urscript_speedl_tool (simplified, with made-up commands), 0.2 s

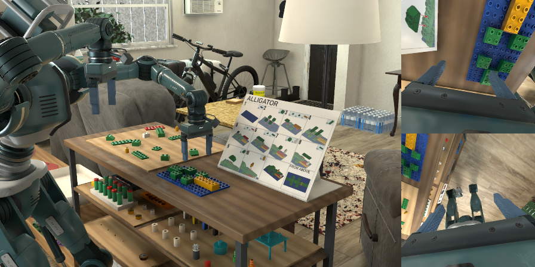R -274 263 1242, 0 100 0, -18 0 -98, 110. L -19 522 1570, 0 100 0, -78 0 -62, 98. Base. Camera 590, 0 27 96, 100 1 0

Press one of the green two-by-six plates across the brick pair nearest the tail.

right: speedl(in_tool([0.000, 0.000, 0.000, 0.00, 0.00, 0.00]), a=5)
right: rq_move(0)
left: speedl(in_tool([-0.210, -0.106, 0.000, 0.00, 0.00, 0.00]), a=5)
left: rq_move(0)
set_base([0.000, 0.000, 0.00])
